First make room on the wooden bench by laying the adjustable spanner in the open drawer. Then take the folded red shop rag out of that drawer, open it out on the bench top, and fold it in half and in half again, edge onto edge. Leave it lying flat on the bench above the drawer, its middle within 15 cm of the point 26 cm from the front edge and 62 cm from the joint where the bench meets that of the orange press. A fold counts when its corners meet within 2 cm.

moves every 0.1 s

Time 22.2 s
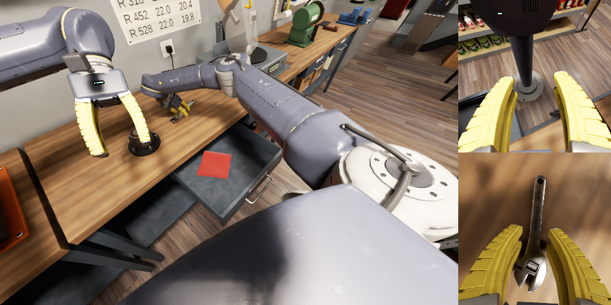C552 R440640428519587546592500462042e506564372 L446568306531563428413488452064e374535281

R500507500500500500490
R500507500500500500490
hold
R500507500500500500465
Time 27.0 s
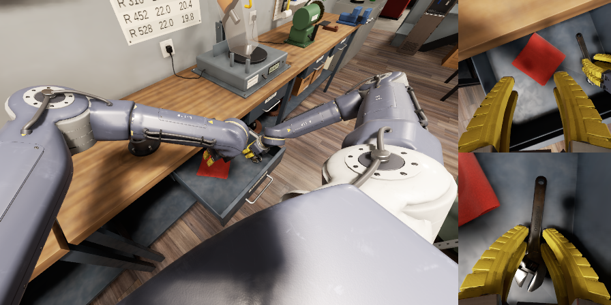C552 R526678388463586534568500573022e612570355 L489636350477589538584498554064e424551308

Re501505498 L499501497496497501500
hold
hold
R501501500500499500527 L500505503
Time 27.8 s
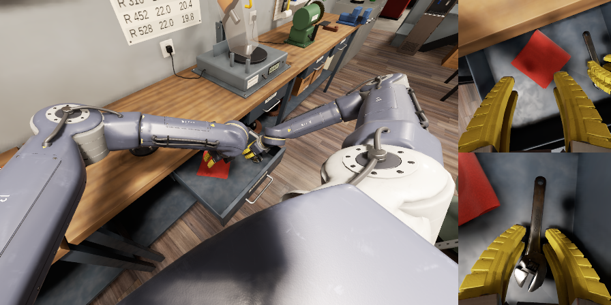C552 R526677388463586534568500574038e613571355 L488644353475590537583500556064e425560308

R500495500 L499526511e502532497
R500489500 L498527512501500500500e501538494
R500482500 L498527512501499500500e503534494
R500474500500499500500 L498526512501499501500e506527495
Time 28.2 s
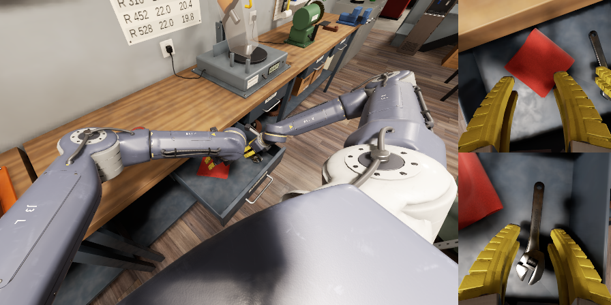C552 R526672388463586534567500574050e615569354 L488655358474589537582500557064e426574306

R500467500500498500500 L498526512
R500458499500497500500 L499525511502500501500e506528494
R502451499500495500503 L498524510e505532491
R503453498501491503500 L498521508501499500500e504526492
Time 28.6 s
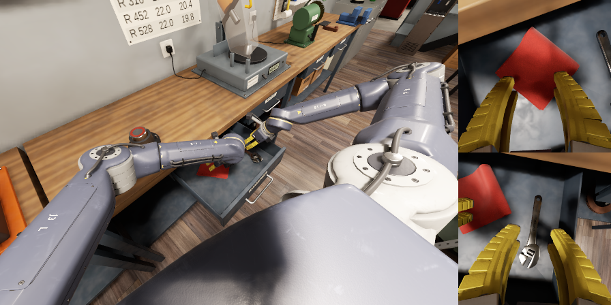C552 R527653388461586532563500578050e621561350 L487666363473589538582501557064e430586303

R504459497502488505500 L498517506
R506464496503486507500 L500514504501500500500
R506465495504484508500 L499512502
R507467496504483508500 L499512501
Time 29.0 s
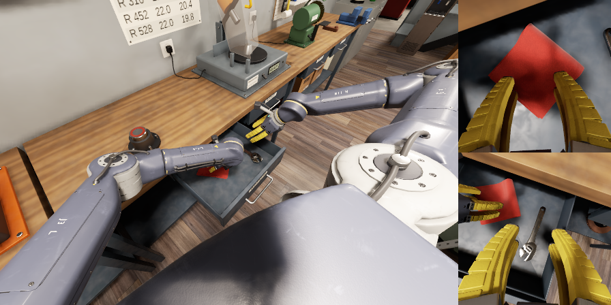C552 R529638386447580527545501589054e631555339 L486671364473588538582500558064e431591302

R506468496504484508500 L499511501
R505475497503487507500 L499510501
R503483497502491505500 L500509500
R501492498 L499506500
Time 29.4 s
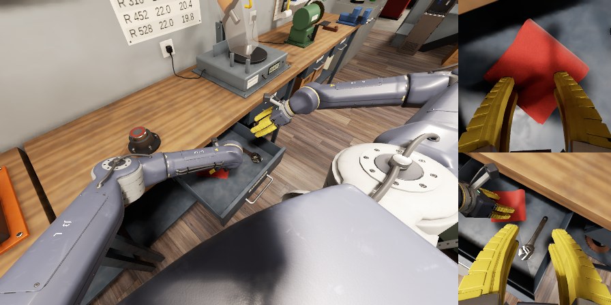C552 R531629385436574520530500595054e637552332 L486676365473588538582500558064e432594301

R500497499
hold
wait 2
L500501500
L500503500
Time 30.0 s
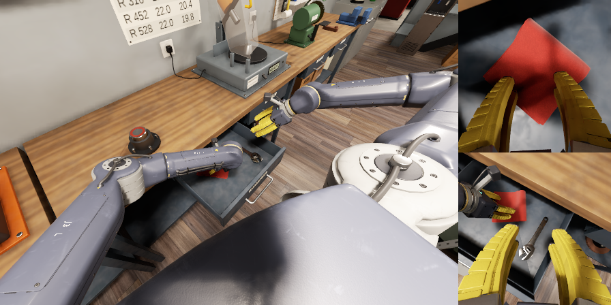C552 R531628385436574520530500595054e637552331 L486676365473588538582500558064e432594301

L500504500
L500503500
L500502500
hold
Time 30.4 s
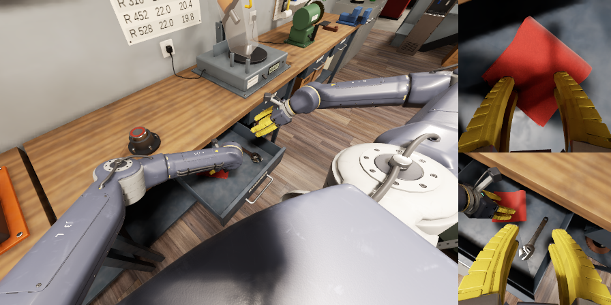C552 R531628385436574520530500595054e637552331 L486677365473588538582500558064e433595300

hold
L501501499
L503502494500504500500
L506502487500509500500
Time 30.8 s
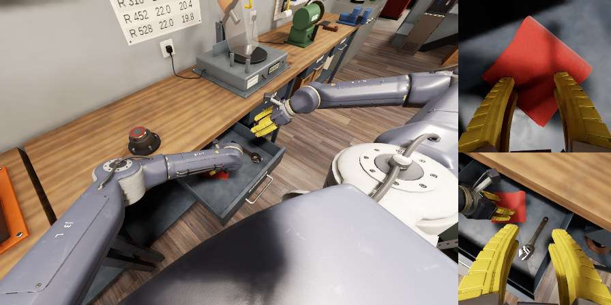C552 R531628385436574520530500595054e637552331 L487677364473588539583501556064e432595300

L507502481500512499500
L509502477500514499500
L509503476500515500500
L510503476500515500500
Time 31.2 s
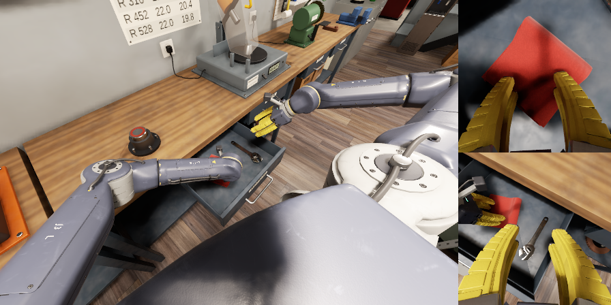C552 R531628385436574520530500595054e637552331 L490677354482588544593501536064e426595299

L510503476500515499500
L509503476500514499500
L507503480500512499500
L506503485499508499500
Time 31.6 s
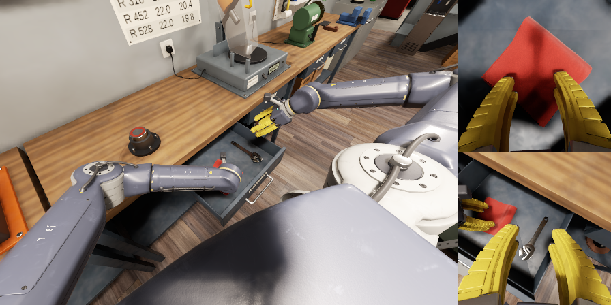C552 R531628385436574520530500595054e637552331 L493677346490588547598501520064e421595298

L503503492499504499500
hold
L500503499
hold
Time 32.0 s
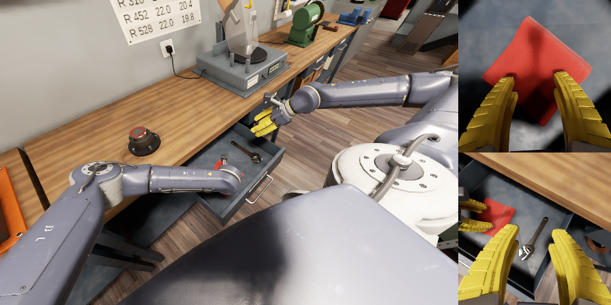C552 R531628385436574520530500595054e637552331 L494677344492588546599501516064e420595298

L500498500500500500500
L499490501
L498483502500498499500
L492484507499488499500
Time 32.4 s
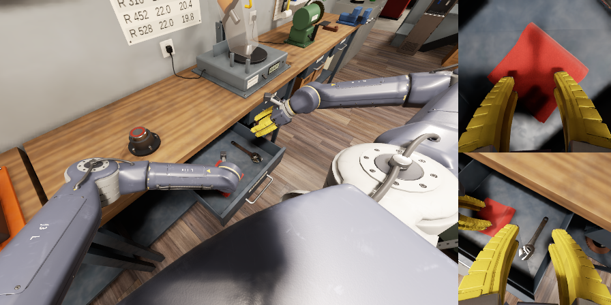C552 R531628385436574520530500595054e637552331 L493672345491588546598500519064e419592299

L487491514499476499500
L483497518499470499500
L481499519498469498500
L481500519498469499500
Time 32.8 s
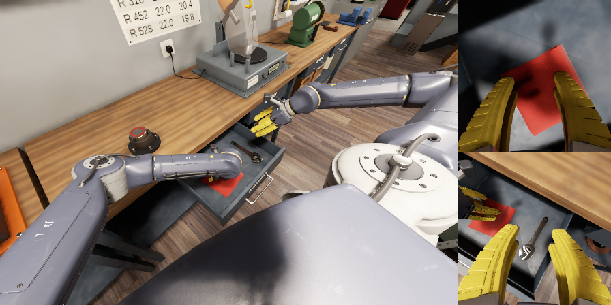C552 R531628385436574520530500595054e637552331 L486671353475590536582499558064e424591300

L483500518498471499500
L486500513499477499500
L489499509500484499500
L495499505500491500500
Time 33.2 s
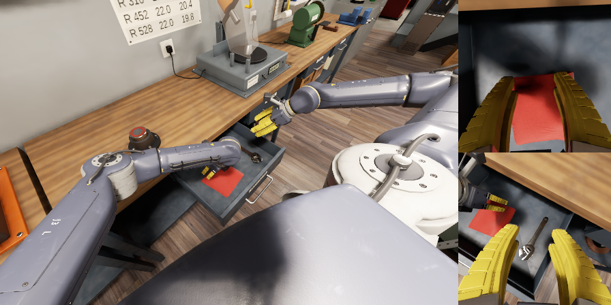C552 R531628385436574520530500595054e637552331 L481671358467591526560499580064e429591301

hold
hold
hold
L500506500
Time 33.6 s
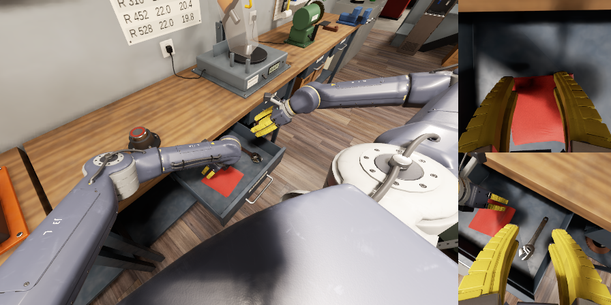C552 R531628385436574520530500595054e637552331 L481671358466591525559500580064e430590302

L499512499500501501500
L499514499
L500512499500501500500
hold
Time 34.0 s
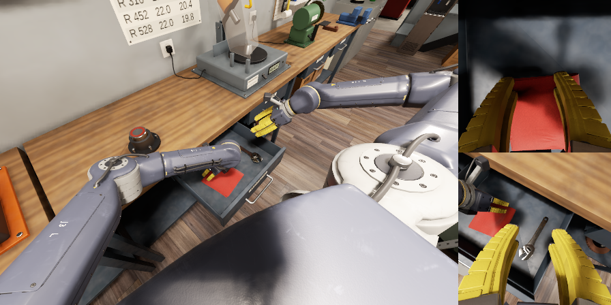C552 R531628385436574520530500595054e637552331 L480676358466591525560500580064e431594301

L500503500
hold
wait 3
L500502500
L500503500
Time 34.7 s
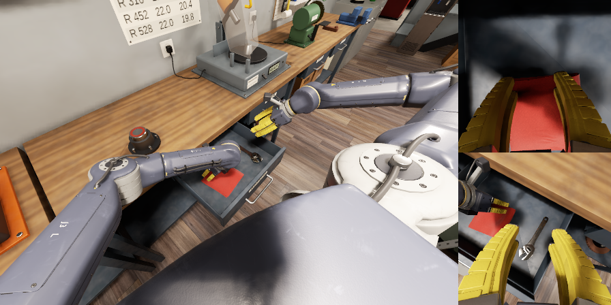C552 R531628385436574520530500595054e637552331 L480677358466591526560500580064e431594300

L500504500
L500505500
hold
hold
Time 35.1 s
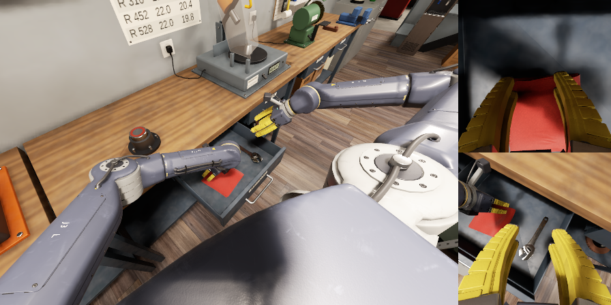C552 R531628385436574520530500595054e637552331 L480677358466591526560500580064e431595300

hold
L500506499500500500490
L500507500500500500490
L500507499500500500490
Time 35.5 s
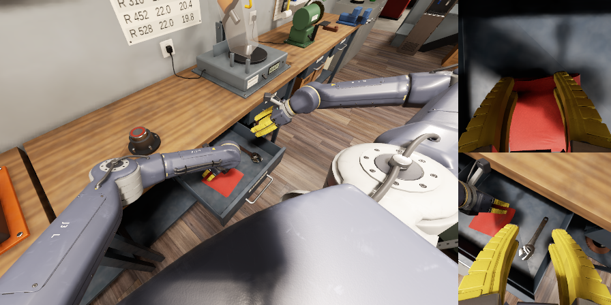C552 R531628385436574520530500595054e637552331 L480677358466591526561500580064e431595300

hold
L499507499500500500490
L499507500500500501490
L499507500500500501490
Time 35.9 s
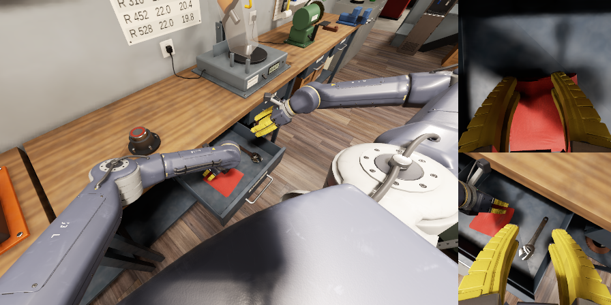C552 R531628385436574520530500595054e637552331 L481677358467591526561500579056e431595300

L499507499500500501490
hold
L498507499500500500490
L498507499500500500490
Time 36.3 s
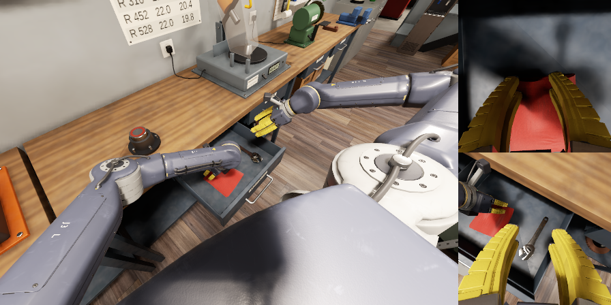C552 R531628385436574520530500595054e637552331 L481677358467591526561500579048e431595300

L498507499500500501490
L499507500500500501490
L499507500500499500490
L498507499500499500490
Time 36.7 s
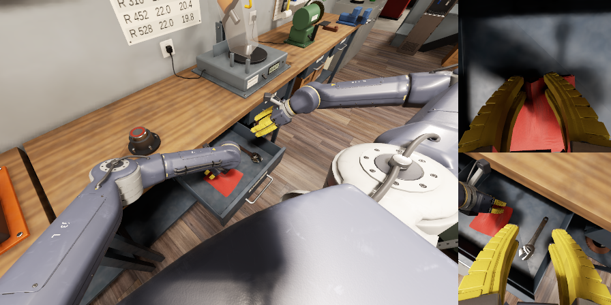C552 R531628385436574520530500595054e637552331 L481677358467591526561499579033e431595300

L498507499500500501490
L499507499500500501490
L499506500500500501490
L499506500500500500490
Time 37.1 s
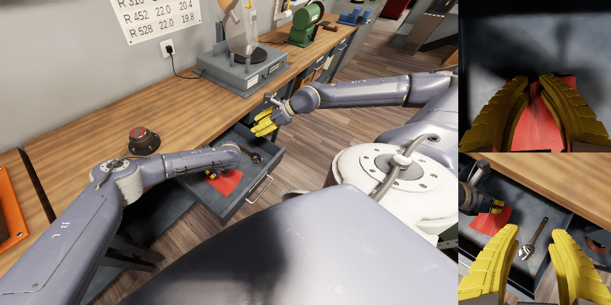C552 R531628385436574520530500595054e637552331 L481678358466591526561500579017e431595300

L499506500500500500491
L499505500500500501494
L499505500
hold
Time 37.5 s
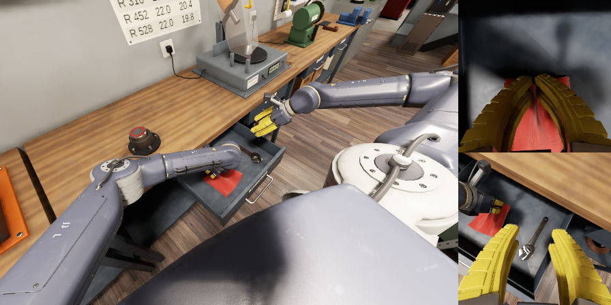C552 R531628385436574520530500595054e637552331 L481678358466591526561500579003e431595300

hold
hold
hold
hold
R500499499500499501500
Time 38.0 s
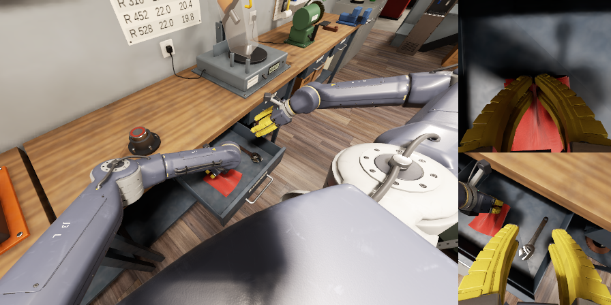C552 R531628385436574520530500595054e637552331 L481678358466591526561500579003e431595300

R500498498500498501500 L499504499
R500497497500498501500 L499503499
R500496496500497502500 L499502500
R500496495500497502500 L499502500
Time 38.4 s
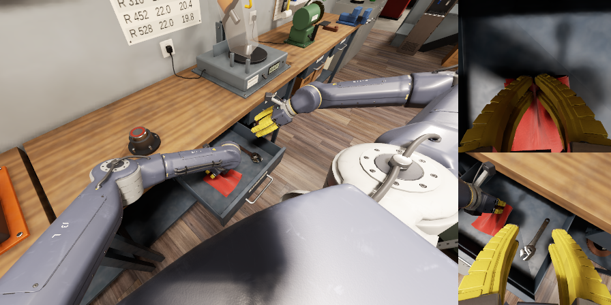C552 R531627383434573518527501596054e638551330 L481678358466591526561500579003e431595300

R500496495500497502500 L499501500
R499495494500496502500 L499499500
R499494493500496503500 L499498500
R499493493500495503500 L500497500
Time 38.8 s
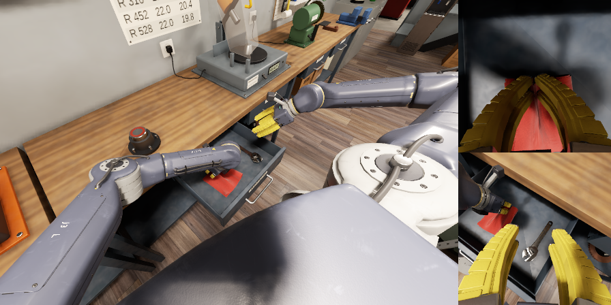C552 R531625381431571515522501598054e639551328 L480677358466590526561500579003e431595300

R500493492500495503500 L500495500
R500493492500495503500 L500492500
R500492491500495504500 L500489500
R499492491500495504500 L500487500
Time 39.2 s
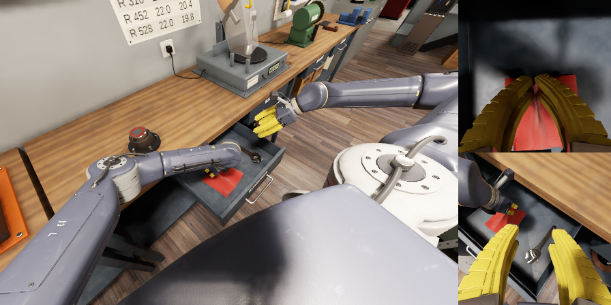C552 R531622377427568510515502599054e640550326 L480674357466590526561500579003e430593301

R499492491499494504500 L500484500
R499492491499494503500 L502477499500501500500
R499492492500495503500 L504468497500503500500
R500492491500495504500 L505458495500504500500
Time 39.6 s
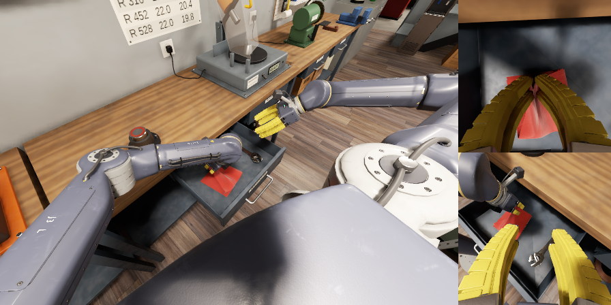C552 R531619374424564504508503600054e642551324 L481666357466590527562500578003e428586303

R500493491500495504500 L506451494499505500500
R500492491500495504500 L506447494499507500500
R499492491500494503500 L506448494500510500500
R499492491500494503500 L504453494500520500500
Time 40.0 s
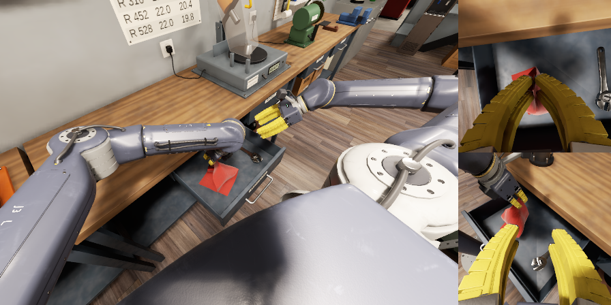C552 R531616370420560499500503600054e643551322 L483646355469590530569500572003e423571306

R499492491500494504500 L504458495499529501500
R499492491500495504500 L502461495499534501500e470492492
R500492492499495504500 L503461495499535500500
R500492491499495503500 L502461495500535500500
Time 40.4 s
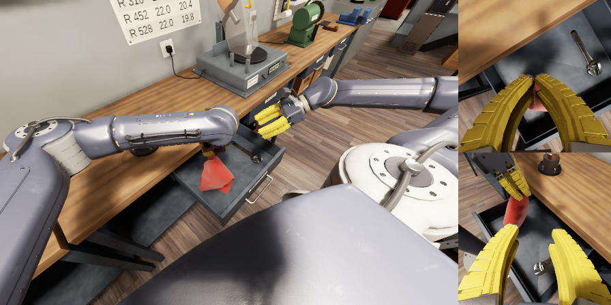C552 R530612366417555491491503600054e643551321 L485626352486591540595500532003e411566303

R500492491500495503500 L502460495500535500500
R499492491500494504500 L502461495500535500500
R499493491500494504500 L502461495500535500500e477500489
R499493492500495503500 L502461495499535501500e482498491
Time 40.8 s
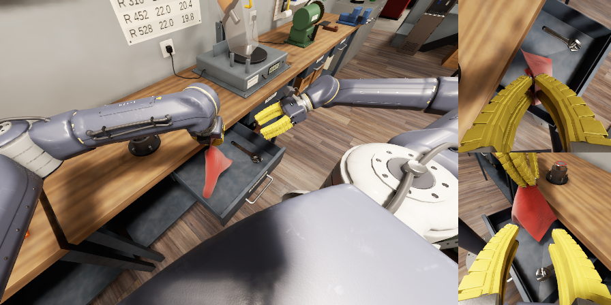C552 R530608362415551485483502599054e644552320 L486609350507590542598501482003e400563299

R500493492500495503500 L503461494498535502500e487493494
R500493493500495503500 L502461494497534504500e493485498
R500494493500496503500 L502462494496534506500
R500494493500496503500 L502461494495534507500
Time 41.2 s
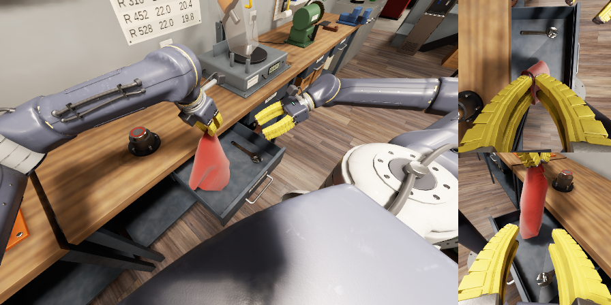C552 R530606359415548479477501597054e644552319 L487592347521593531577504437003e396558298

R500495494500496502500 L502461494495534507500
R500496496499497502500 L501461494495534506500
R500496496499497502500 L501461493495534506500
R500497496 L502462493496534507500
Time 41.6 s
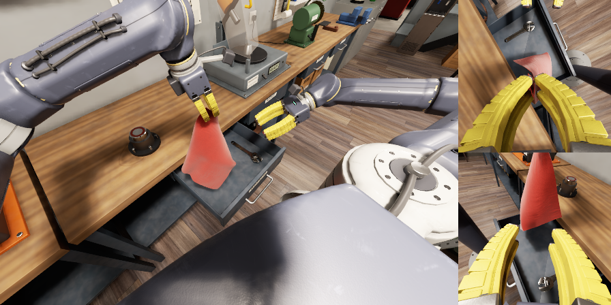C552 R530604357414545475472501596054e644552319 L487576344523596513537504407003e400545299

R500497497500498501500 L502464494496533507500
R500498497 L501470495496527505500
R499498498500499501500 L500478497497519504500
L500489498499510502500
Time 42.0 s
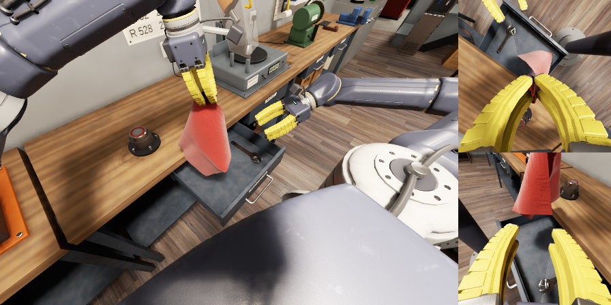C552 R530603356414544473470500595054e644552319 L487563342518598500499500400003e406534301

hold
hold
hold
hold
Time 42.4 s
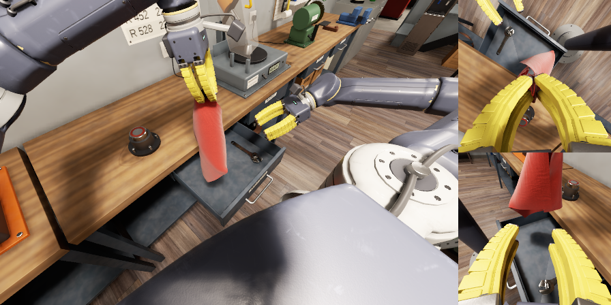C552 R530603356414544473470500595054e644552319 L488562342518598500495500400003e407533301

hold
hold
hold
hold
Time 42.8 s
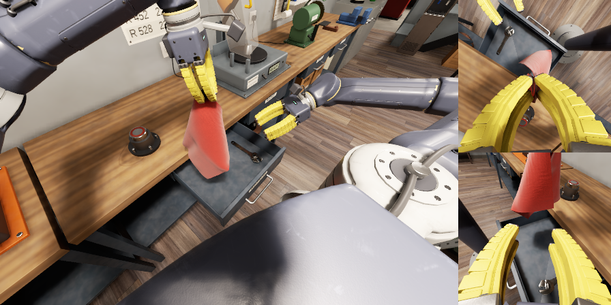C552 R530603356414544473470500595054e644552319 L488562342518598500496500400003e407533301

hold
hold
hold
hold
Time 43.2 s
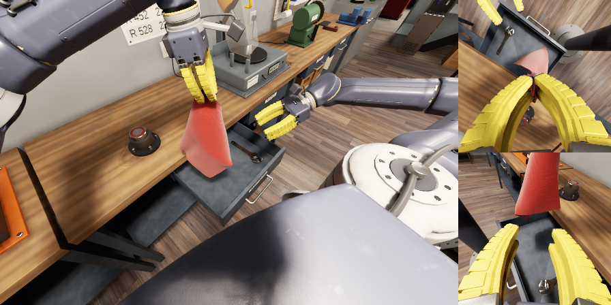C552 R530603356414544473470500595054e644552319 L488562342518598500496500400003e407533301

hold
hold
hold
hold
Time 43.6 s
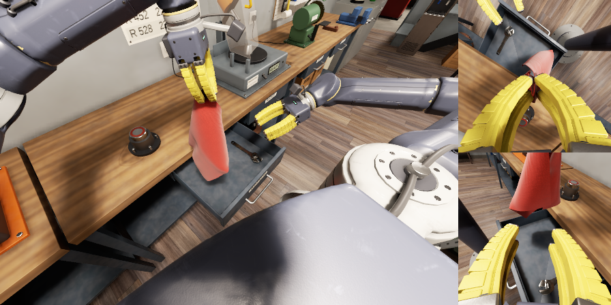C552 R530603356414544473470500595054e644552319 L488562342518598500496500400003e407533301

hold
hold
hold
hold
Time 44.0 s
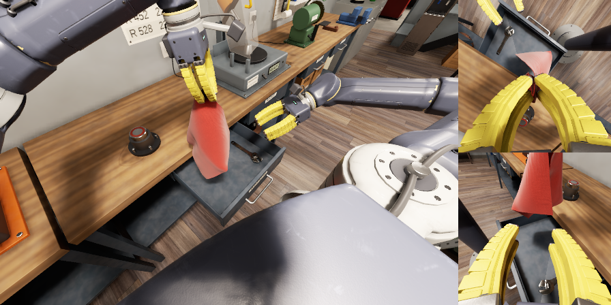C552 R530603356414544473470500595054e644552319 L488562342518598500496500400003e407533301

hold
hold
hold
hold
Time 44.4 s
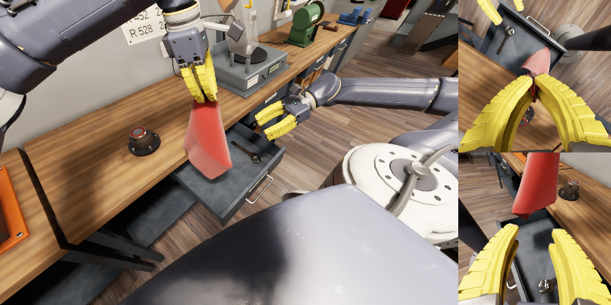C552 R530603356414544473470500595054e644552319 L488562342518598500496500400003e407533301

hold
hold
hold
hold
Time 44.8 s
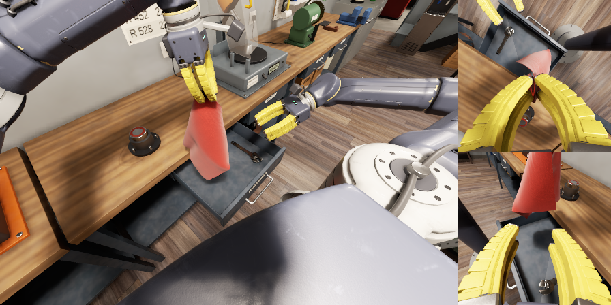C552 R530603356414544473470500595054e644552319 L488562342518598500496500400003e407533301

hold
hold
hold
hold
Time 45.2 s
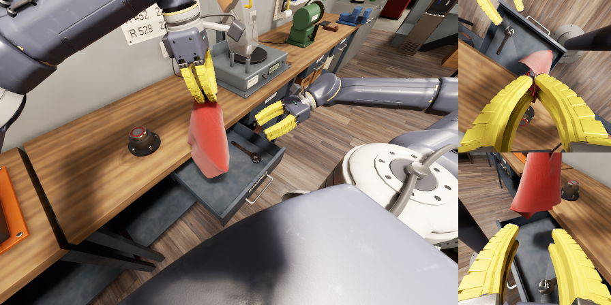C552 R530603356414544473470500595054e644552319 L488562342518598500496500400003e407533301

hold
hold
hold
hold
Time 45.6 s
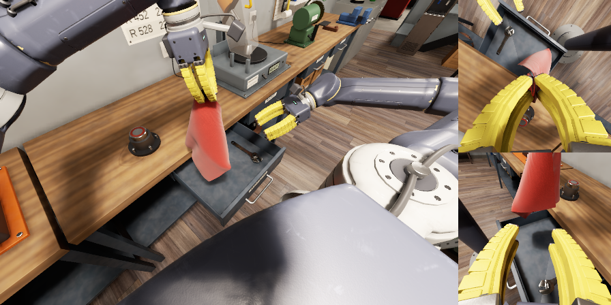C552 R530603356414544473470500595054e644552319 L488562342518598500496500400003e407533301

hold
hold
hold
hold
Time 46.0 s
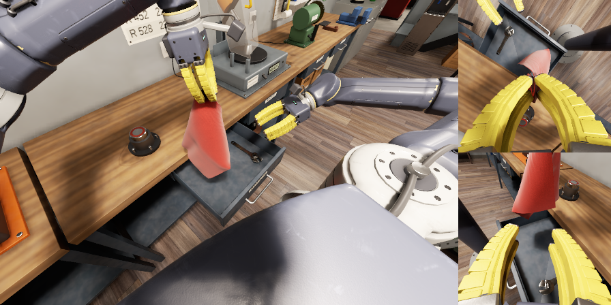C552 R530603356414544473470500595054e644552319 L488562342518598500496500400003e407533301

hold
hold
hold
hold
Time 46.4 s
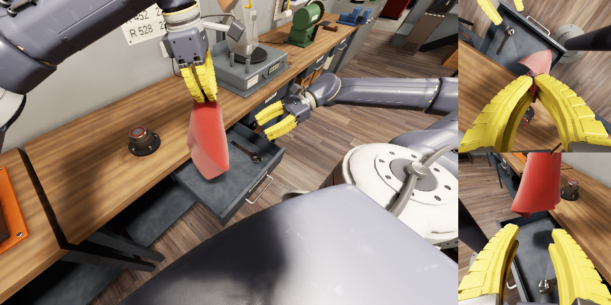C552 R530603356414544473470500595054e644552319 L488562342518598500496500400003e407533301

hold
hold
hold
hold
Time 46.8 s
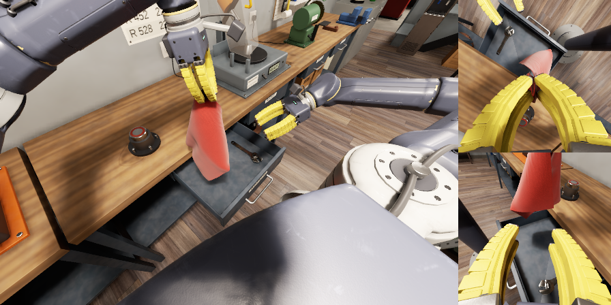C552 R530603356414544473470500595054e644552319 L488562342518598500496500400003e407533301

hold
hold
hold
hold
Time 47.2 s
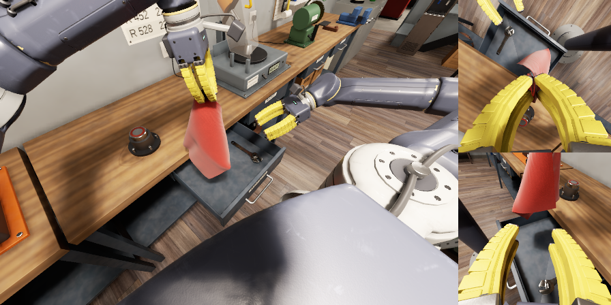C552 R530603356414544473470500595054e644552319 L488562342518598500496500400003e407533301

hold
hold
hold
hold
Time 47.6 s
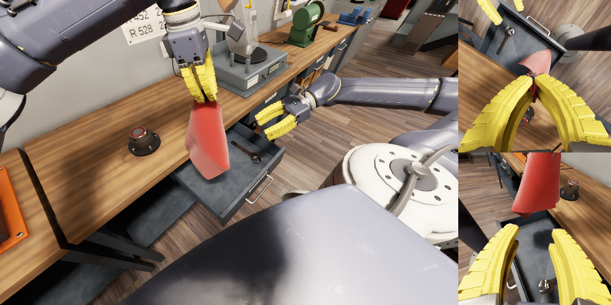C552 R530603356414544473470500595054e644552319 L488562342518598500496500400003e407533301

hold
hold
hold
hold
